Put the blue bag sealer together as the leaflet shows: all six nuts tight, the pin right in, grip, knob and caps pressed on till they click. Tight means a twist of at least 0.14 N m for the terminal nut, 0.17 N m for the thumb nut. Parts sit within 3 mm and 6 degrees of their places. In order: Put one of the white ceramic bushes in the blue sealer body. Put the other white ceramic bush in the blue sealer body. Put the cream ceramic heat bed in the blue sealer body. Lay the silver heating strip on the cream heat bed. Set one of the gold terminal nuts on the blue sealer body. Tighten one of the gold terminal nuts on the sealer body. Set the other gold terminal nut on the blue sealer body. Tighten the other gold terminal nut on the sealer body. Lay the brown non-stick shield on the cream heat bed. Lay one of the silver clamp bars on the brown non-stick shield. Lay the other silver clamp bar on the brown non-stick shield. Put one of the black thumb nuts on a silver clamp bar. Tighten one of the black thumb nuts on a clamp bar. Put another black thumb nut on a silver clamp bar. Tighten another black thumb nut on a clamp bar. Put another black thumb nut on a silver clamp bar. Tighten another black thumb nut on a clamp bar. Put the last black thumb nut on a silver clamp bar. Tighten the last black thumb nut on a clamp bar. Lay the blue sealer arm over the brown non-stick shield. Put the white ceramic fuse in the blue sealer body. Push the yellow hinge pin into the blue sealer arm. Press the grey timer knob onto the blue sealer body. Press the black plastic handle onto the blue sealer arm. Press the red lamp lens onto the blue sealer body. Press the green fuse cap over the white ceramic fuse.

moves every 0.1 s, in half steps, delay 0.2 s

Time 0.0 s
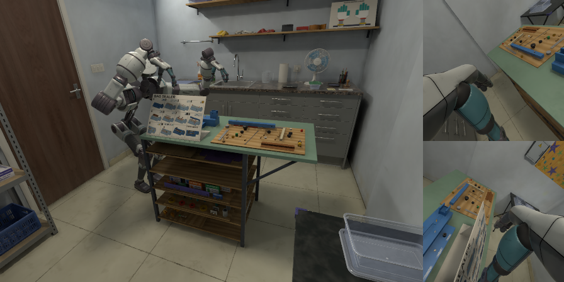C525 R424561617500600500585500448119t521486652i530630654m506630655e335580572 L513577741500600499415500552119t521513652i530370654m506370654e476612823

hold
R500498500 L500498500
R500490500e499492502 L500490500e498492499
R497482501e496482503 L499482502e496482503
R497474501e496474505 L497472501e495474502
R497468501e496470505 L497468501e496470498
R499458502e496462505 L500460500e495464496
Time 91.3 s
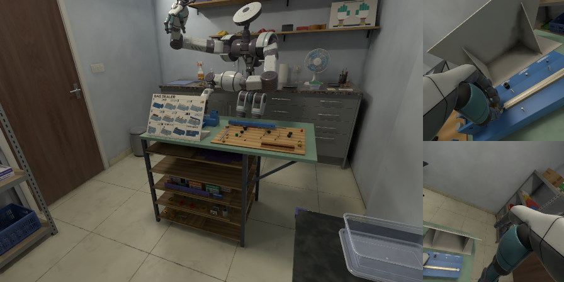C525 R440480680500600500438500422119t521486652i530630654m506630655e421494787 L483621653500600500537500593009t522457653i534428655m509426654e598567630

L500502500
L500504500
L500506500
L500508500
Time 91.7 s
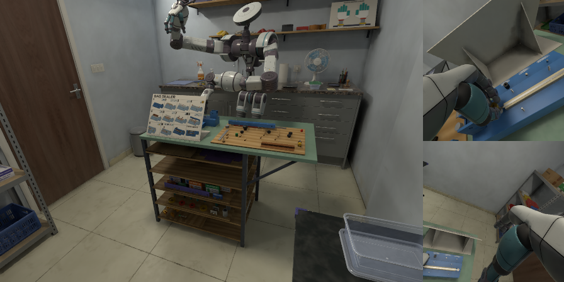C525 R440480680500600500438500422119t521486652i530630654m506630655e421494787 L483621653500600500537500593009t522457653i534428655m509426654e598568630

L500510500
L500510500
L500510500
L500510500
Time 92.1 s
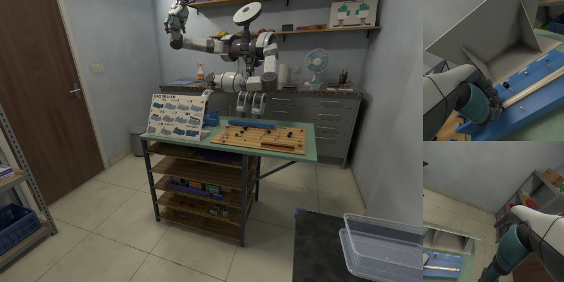C525 R440480680500600500438500422119t521486652i530630654m506630655e421494787 L483623653500600500536500593009t522457653i534428655m509426654e598569630

L500510500
hold
L500500500
hold
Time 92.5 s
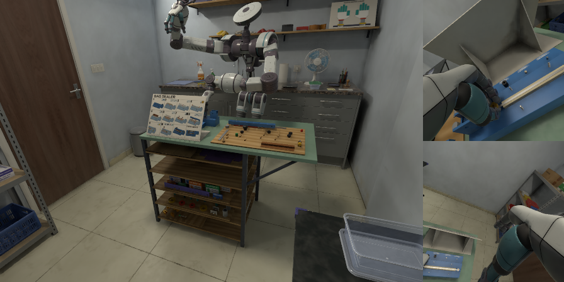C525 R440480680500600500438500422119t521486652i530630654m506630655e421494787 L483625653500600500536500593009t522457653i534428654m509426654e598570631

hold
hold
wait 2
L499500502500518500500
L501500503500540500500
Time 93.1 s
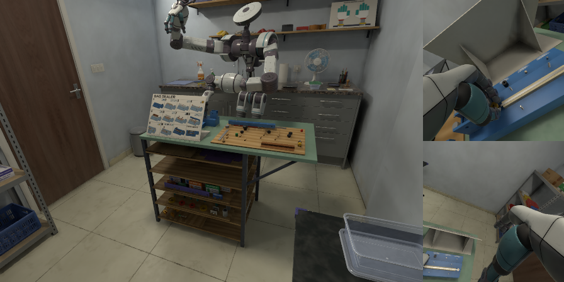C525 R440480680500600500438500422119t521486652i530630654m506630655e421494787 L483624653500600500536500593009t522457653i534428654m509426654e598570631

L502500501502564501500
L501498498502580501500e570452467
L501498498502588501500
L500500496504588502500
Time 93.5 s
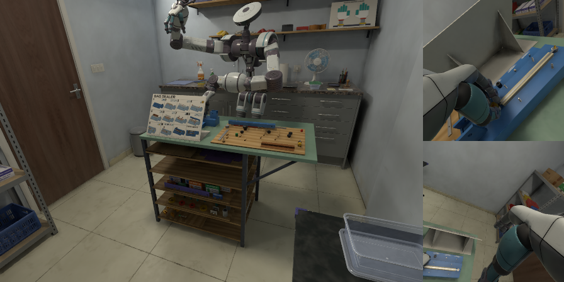C525 R440480680500600500438500422119t521486652i530630654m506630655e421494787 L484624653501600499566500575009t523456653i534428654m509426655e605566628

L500500496504580502500e544446479
L499500497504570502500
L497500496504564502500
L499500497504560502500
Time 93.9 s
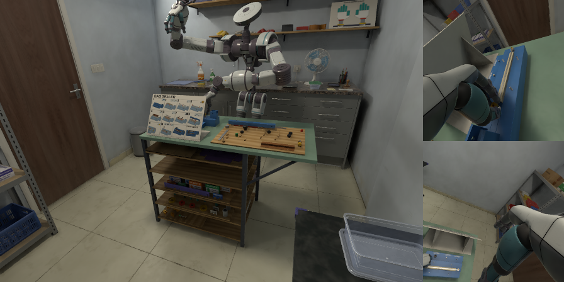C525 R440480680500600500438500422119t521486652i530630654m506630655e421494787 L484624653501600499597500523009t524457653i534428654m509427654e616555622

L499500497502556501500t498488496m500505498
L497500496502556501500
L496500498502556501500
L498500499503558499500
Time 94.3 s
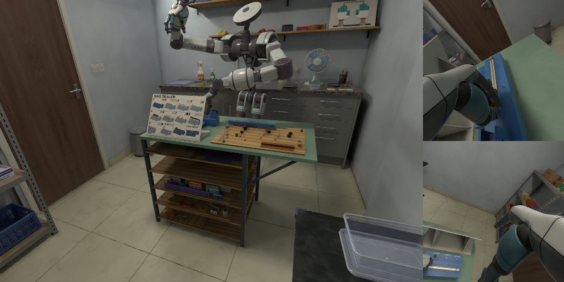C525 R440480680500600500438500422119t521486652i530630654m506630655e421494787 L484624653499600499598500480009t524457653i534429654m509427654e617545619

L498500499503560499500
L496502498503562499500
L496502498501564498500e454518508
L496502498501562498500
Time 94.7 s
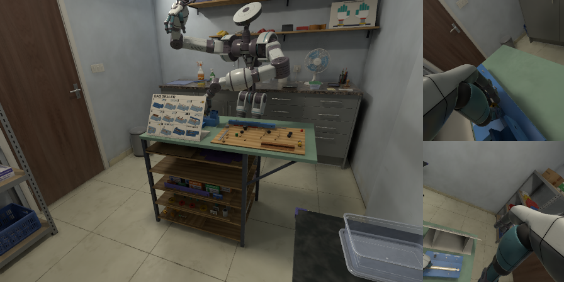C525 R440480680500600500438500422119t521486652i530630654m506630655e421494787 L484624653499600500577501436009t524457653i534429654m509427654e610545620

L496502498501542498500
Lt497488496
hold
hold
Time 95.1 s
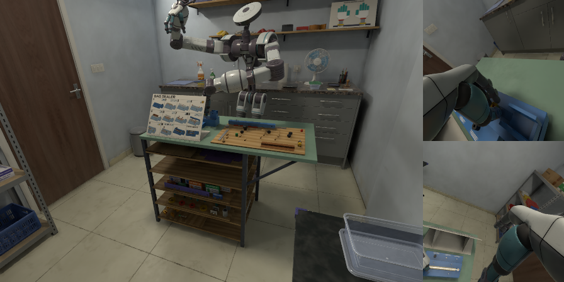C525 R440480680500600500438500422119t521486652i530630654m506630655e421494787 L483624652498600501554501416009t524457653i534429654m509427654e604547621

L497500501501484498500t498493498i499503499m500502499
L497498501501464498500t500499500i500501500m500501500e526486493
L499498502500448500500t501500500i500499500m500499500
L500496500498436499500t501500500i500499500
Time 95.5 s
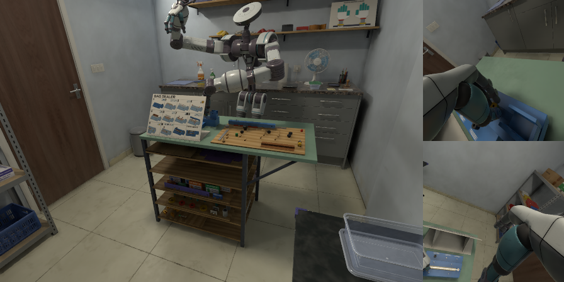C525 R440480680500600500438500422119t521486652i530630654m506630655e421494787 L483624652499600501560501420010t523458653i534429654m509427654e604547621

L502496501500434500500t500500499i500499500m500499500
L501496503499438502500t500500499i500499500m500499500
L501496503499442502500t500502500i500497500m500497500e528498498
L499498502499442502500t500503500
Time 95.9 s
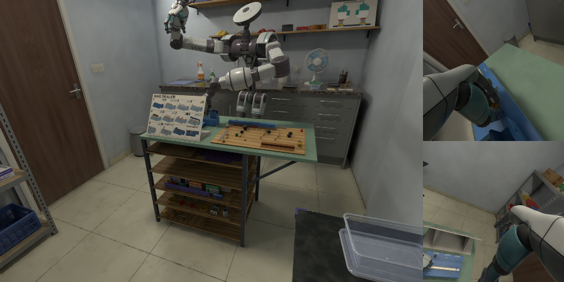C525 R440480680500600500438500422119t521486652i530630654m506630655e421494787 L483624653500600500592500460013t524460653i535426655m509425654e613541618

L500500500500440500500t500502500
L500500500500436500500t499500500i499498500m500499500
L500500500497430501500t499500500m500499500
L499502502497422501500t498500500e489556517
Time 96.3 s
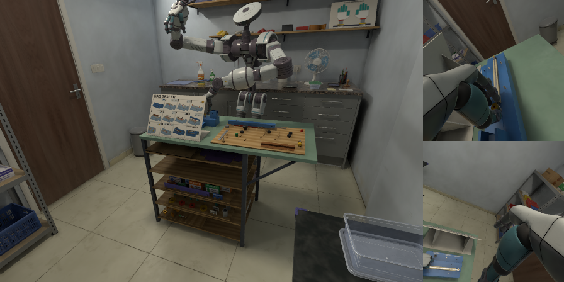C525 R440480680500600500438500422119t521486652i530630654m506630655e421494787 L483623653500600501600500497018t523462653i535424655m509423654e616544619

L499500502498414499500
L499502502498406499500e447558525
L500504504496400498500
L498504504496396498500e410560538
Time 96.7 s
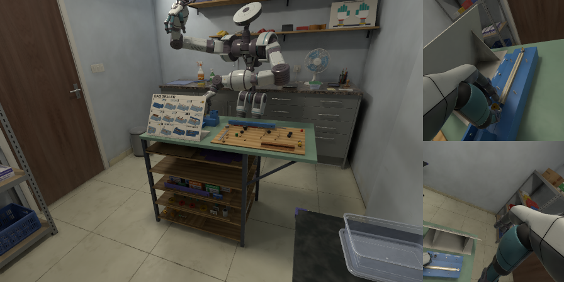C525 R440480680500600500438500422119t521486652i530630654m506630655e421494787 L483623653500600502585499553019t522462653i534422655m509422654e614555622

L498504504497400496500
L497502501495412496500e410548543
L499504502495434496500
L499502502497464496500
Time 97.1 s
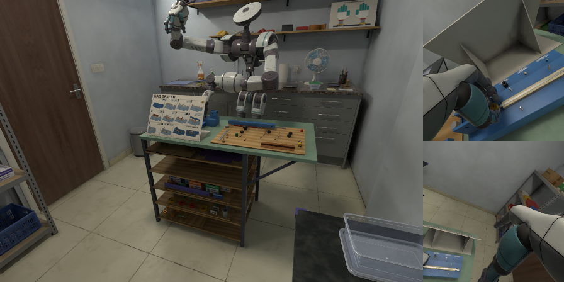C525 R440480680500600500438500422119t521486652i530630654m506630655e421494787 L483624654498600502528498596019t521462653i534422655m509422654e599567630

L502502501
hold
hold
hold
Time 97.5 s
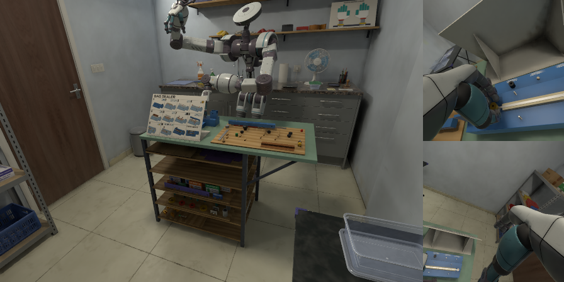C525 R440480680500600500438500422119t521486652i530630654m506630655e421494787 L483624653499600501506499600019t521462653i534422655m509422655e590573635

Li500501500m500501500
Lt500496500i500505500m500505500
Li500505500m500501500
Lt500496500i500506500
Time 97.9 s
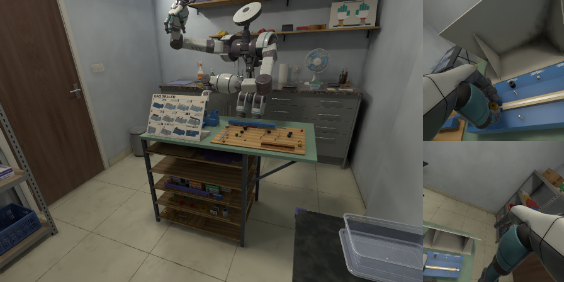C525 R440480680500600500438500422119t521486652i530630654m506630655e421494787 L483624653500600501506499600019t521462653i534423655m509422655e590573635

Lt500496500i500501499m500499499
Lt500500499i500502499m500502499
Lt500495498i499504498m500505498
Lt501490497i499508498m499507498
L500500500500502500500t501489497m499507498
L502500501500512500500t501491497
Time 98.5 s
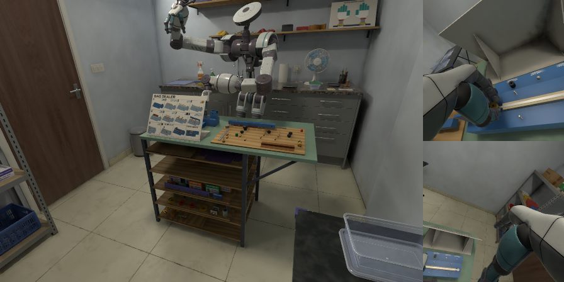C525 R440480680500600500438500422119t521486652i530630654m506630655e421494787 L483624653500600501506499600012t522457652i534427655m509423654e590573635

L503502499500528500500t501493498i499504499m500504499
L504500497500550500500e545466471
L505500498500570500500t500491497i498505498m500505498
L504500497502588501500t500489497i498506498m500505498e580448459
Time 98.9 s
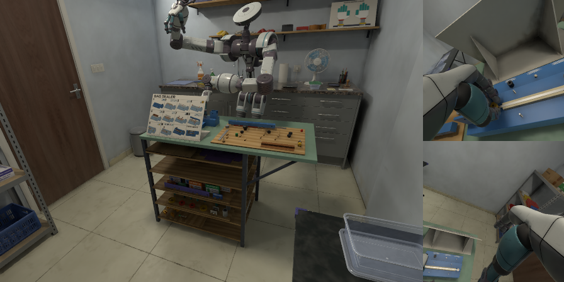C525 R440480680500600500438500422119t521486652i530630654m506630655e421494787 L483624653500600500516500599009t522456652i534429654m509424654e593571633

L504500495502598501500t499489497
L503498495502598501500e581444466
L503500495504592502500
L501500494504580502500
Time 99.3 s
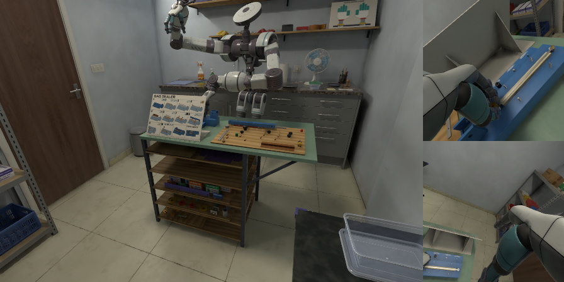C525 R440480680500600500438500422119t521486652i530630654m506630655e421494787 L483624653501600500569499572009t523456652i534429654m509426654e607561625

L501500494504572502500e527448482
L499500493504564502500
L498500495504560502500
L500500496502558501500
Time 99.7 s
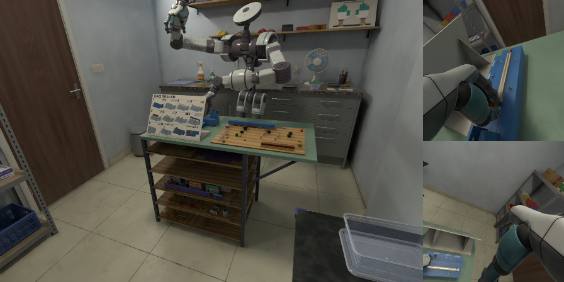C525 R440480680500600500438500422119t521486652i530630654m506630655e421494787 L484624653501600499598499519009t523456653i533429654m509426654e616550620

L500500496502556501500
L497500496502556501500t498489496
L497498496503556499500
L497500496503560499500
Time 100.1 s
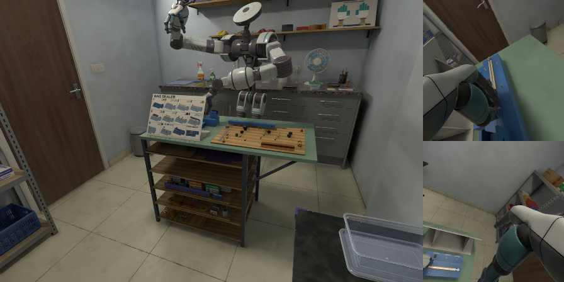C525 R440480680500600500438500422119t521486652i530630654m506630655e421494787 L484624653500600499597499476009t523456653i533429654m509426654e615542618

L496500498503562499500
L496500498502564501500
L496500498500564500500e450518511
L496500498501546498500
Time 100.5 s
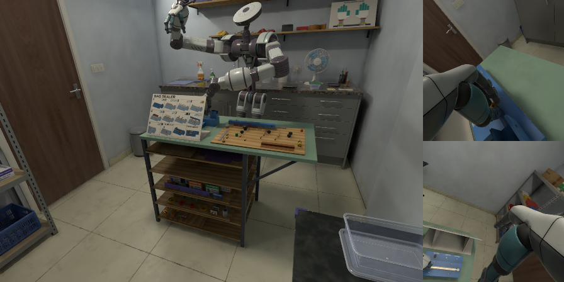C525 R440480680500600500438500422119t521486652i530630654m506630655e421494787 L484624653500600500578500438009t522456652i533429654m509426654e610543619

L496500500501520498500
L497500501
hold
Lt498490497i499505498m500503499
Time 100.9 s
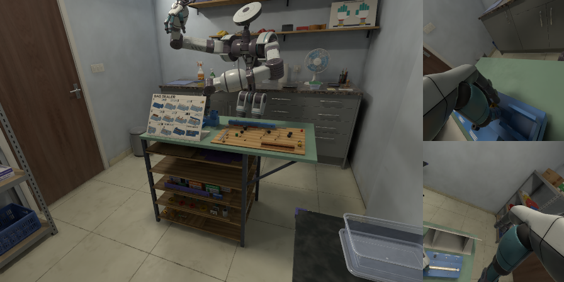C525 R440480680500600500438500422119t521486652i530630654m506630655e421494787 L484624653500600500554500416009t522457652i533429654m509426654e603545621

L497498501500488500500t499495499i500502499m500502499
L497496501500472500500t500501500i500499500m500500499
L497496501500454500500m500499500e534480490
L498496499500440500500i500499500m500499500
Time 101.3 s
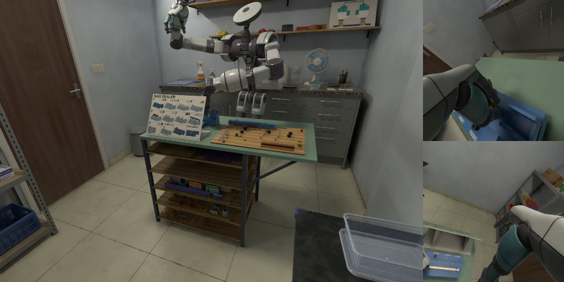C525 R440480680500600500438500422119t521486652i530630654m506630655e421494787 L484624653500600500557500418009t522457653i534429654m509426654e603545620

L500496500499434502500t500500499i500499500m500499500
L502498501499438502500t500501499i500498500m500498500
L501500503499442502500i499499500e528494498
L500500500499442502500i499499500
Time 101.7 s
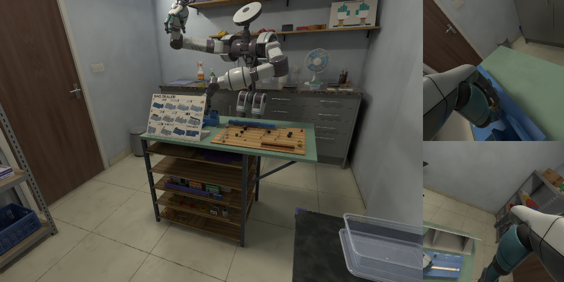C525 R440480680500600500438500422119t521486652i530630654m506630655e421494787 L483623653501600500585499447013t522459652i534426655m509424654e610540618

L500502500499440502500t500499500
L500502500499438502500t500500501i500498500
L502502501497432501500t500501501i501497500
L500500500497426501500
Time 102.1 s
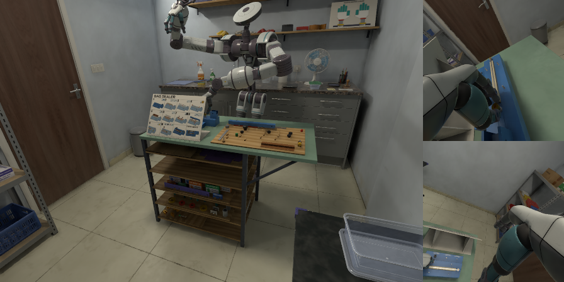C525 R440480680500600500438500422119t521486652i530630654m506630655e421494787 L483623653501600500599499488016t522460652i533425655m509423654e615541618

L499500502497418501500e476556517
L501502503498408499500m500499501
L500504504498400499500t500501501e433558527
L499504502496398498500
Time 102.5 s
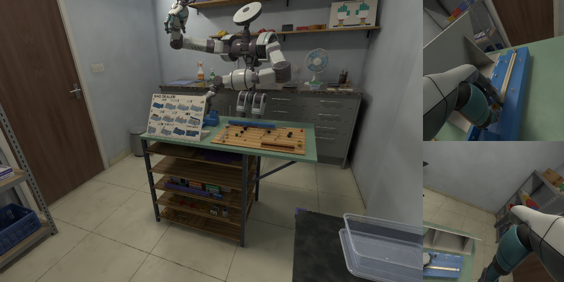C525 R440480680500600500438500422119t521486652i530630654m506630655e421494787 L484623653500600501591500541018t522461653i534422655m509423654e615552621

L499504502495398497500e405556540
L500508504495408496500
L498504504495426496500
L499502502498456495500
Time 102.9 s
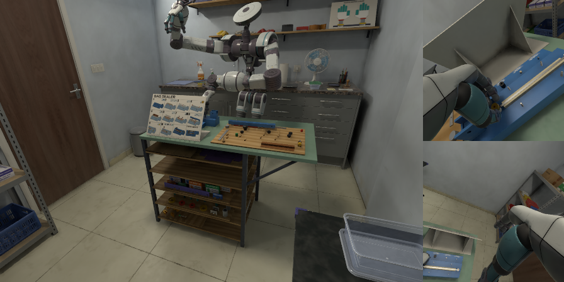C525 R440480680500600500438500422119t521486652i530630654m506630655e421494787 L483624653498600502540499592019t522462654i534422655m509422655e600564628

hold
hold
hold
L502502501498500499500
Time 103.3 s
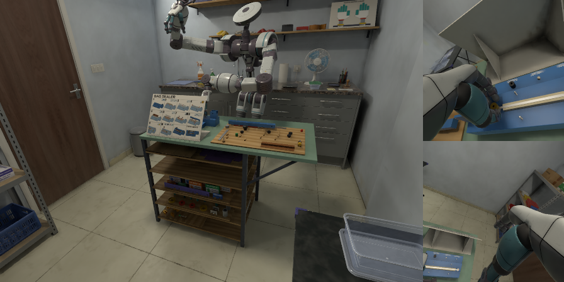C525 R440480680500600500438500422119t521486652i530630654m506630655e421494787 L483624653500600501506499600019t522462654i534422655m509422655e590571634

hold
Lt500495500i500504500m500504500
Lt500493500i500505500m500505500
L500500500i500506500m500506500
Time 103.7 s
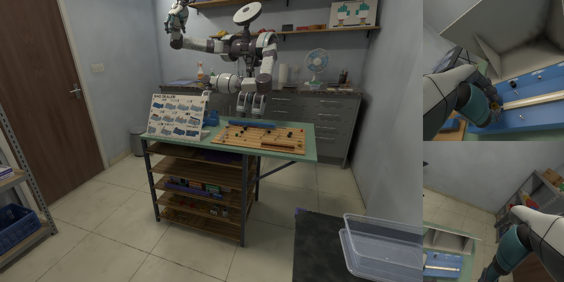C525 R440480680500600500438500422119t521486652i530630654m506630655e421494787 L483625653500600500506500600019t522462654i534422655m509422655e590571634

Lt500499500i500501500m500506500
L500500500t500495498i499502499m500502499
Lt501489496i499505498m500503497e499494497
Lt501487496m500504497
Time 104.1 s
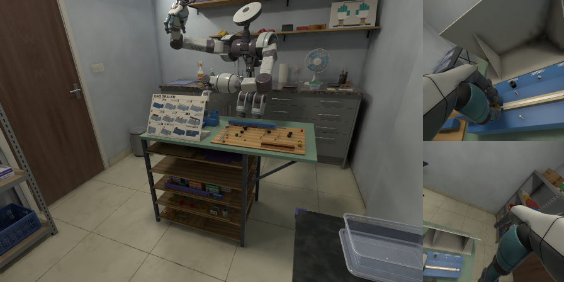C525 R440480680500600500438500422119t521486652i530630654m506630655e421494787 L483624653500600500506500600012t522458654i534426655m509427656e590571634

Lt500489497
L501498498500508500500
L501500498500522500500t500489497i498506498
L501500498500544500500
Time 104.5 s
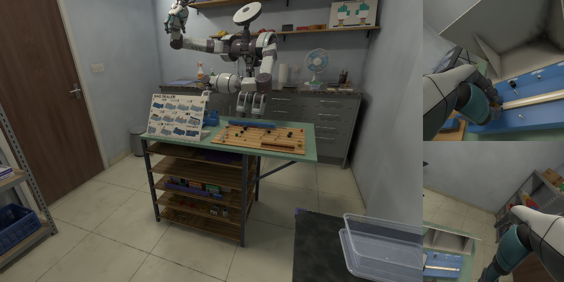C525 R440480680500600500438500422119t521486652i530630654m506630655e421494787 L483625653500600500507500600010t522456653i534426655m509426654e589570634

L501498498502566501500t501487496m500505498e560460465
L501498498502584501500t501486495i499506498m499506497
L502498496502598501500t501485495i499507498e586442460
L500496496502600501500
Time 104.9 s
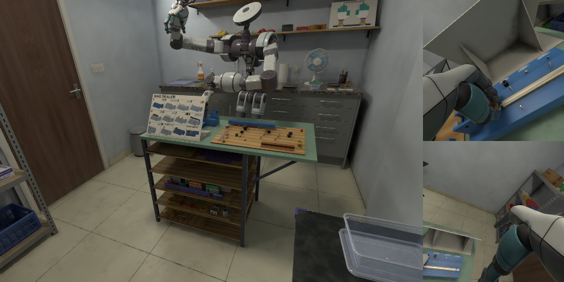C525 R440480680500600500438500422119t521486652i530630654m506630655e421494787 L483625653501600499543500590010t522457653i533427654m509426654e597565629

L500496496504594502500
L500498496504584502500e551444478
L498498495504574502500
L499498497504568502500
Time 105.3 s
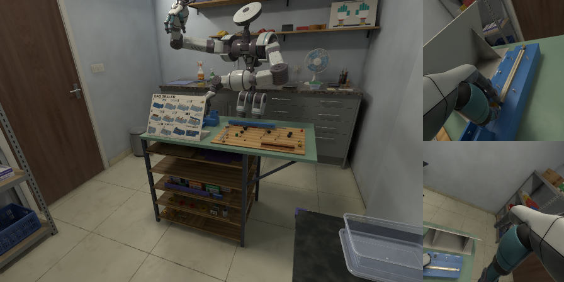C525 R440480680500600500438500422119t521486652i530630654m506630655e421494787 L484625653502600499591499541009t522456653i534427655m508427654e612554622

L499498497504562502500
L497498496504558502500
L497496496503556499500
L496496498503554499500
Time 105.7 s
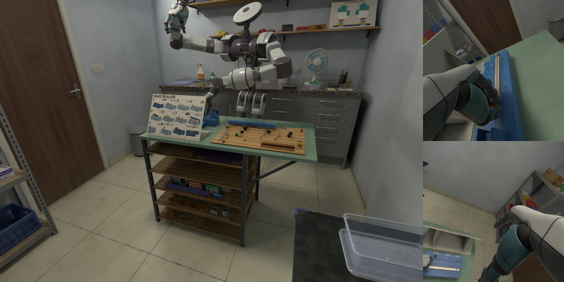C525 R440480680500600500438500422119t521486652i530630654m506630655e421494787 L484624653501600499600499494009t522456653i534427655m508427654e616544619

L497496501502554501500
L497496501502558501500
L497498501503562499500
L497496501503564499500
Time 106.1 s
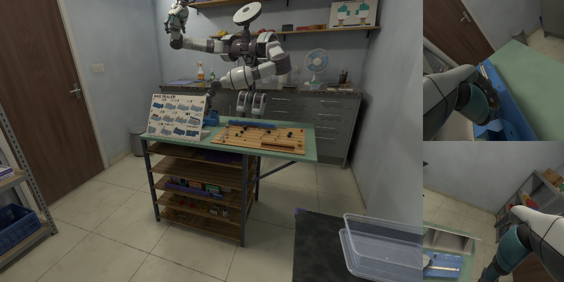C525 R440480680500600500438500422119t521486652i530630654m506630655e421494787 L484624653500600499589500455009t522456653i534427655m508427654e612538618

L497498501501564498500e453522510
L497498501501552498500
L499496502501528498500
hold
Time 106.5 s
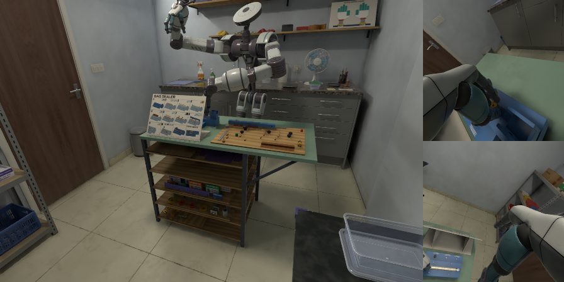C525 R440480680500600500438500422119t521486652i530630654m506630655e421494787 L484624652500600499560500420009t522456653i534427655m508427654e605543619

L499498502
hold
L499496502500494500500t500492498i499504499m500503499
L498496504500478500500t500499500i500501500m500501500
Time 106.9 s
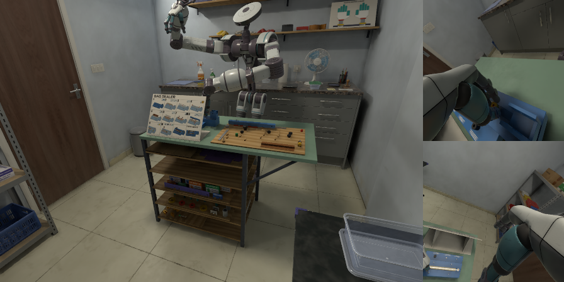C525 R440480680500600500438500422119t521486652i530630654m506630655e421494787 L484624652500600500554500416009t522456653i534427655m508427654e602544620

L498494504500460500500t500501500i500499500m500499500e531480491
L501494503499444502500
L502496501499436502500t500499499i500498500m500498500
L502500501499438502500t500500499m500498500
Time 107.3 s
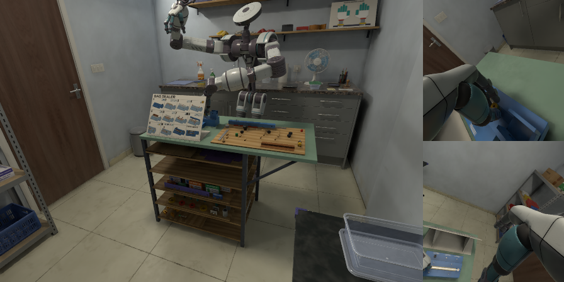C525 R440480680500600500438500422119t521486652i530630654m506630655e421494787 L483624653501600500571499429013t521459654i534426655m508426654e605542619

L500500500499442502500t501503500i500497500m500497500
L500502500499444502500t501503500i500497500m500498500
L500500500499444502500m500499500
L502500501499442502500t500501500
